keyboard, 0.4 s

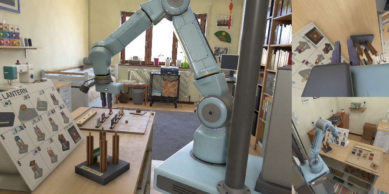R -153 217 922, 7 99 13, 90 0 -44, 16. Base. Camera 413, 1 19 98, 100 -4 0

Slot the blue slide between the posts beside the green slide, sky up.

> f21 w90 i1 q5
